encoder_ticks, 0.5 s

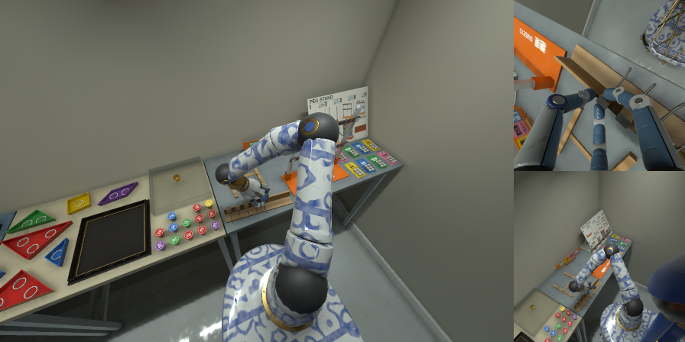R joints 39 52 60 123 102 -80 164, 425 -76 57, -3 -55 -83, 6 83 -56, 16, tips 0 -15 147, 14 8 147, -15 8 147. Torso joints 536. Base. Head -22 48. Camera 13 121 738, 62 -25 -74, -38 -93 0
2492,2636,2733,3451,3205,1136,3917,16,0,-15,147,14,8,147,-15,8,147,536,0,0,2048,1797,2595

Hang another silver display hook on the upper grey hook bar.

2492,2636,2734,3451,3205,1136,3917,0,0,-8,144,4,2,142,-6,3,143,536,0,0,2048,1798,2595
